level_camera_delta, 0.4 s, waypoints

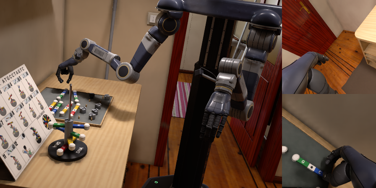R -347 578 1596, 1 100 -1, -100 1 7, 19, tips 16 32 124, 23 66 125, 6 66 125, -10 40 66, -21 39 59. L 291 466 953, 0 100 0, 41 0 91, 96, tips 15 12 123, 21 -106 124, 4 -106 125, -13 -107 122, -28 -104 102. Base. Camera 1417, 4 35 93, 99 -12 0

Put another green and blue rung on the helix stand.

R499505505501500500504t499496501i500500501m500500501r500500500l500500500 L500500500500500500500 B500500500
